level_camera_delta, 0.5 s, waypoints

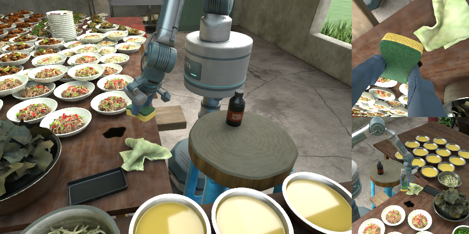R -139 440 678, -40 89 24, -53 0 -85, 46. Camera 1325, 1 57 82, 100 -1 0

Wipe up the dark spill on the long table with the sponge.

R404560522501495500499
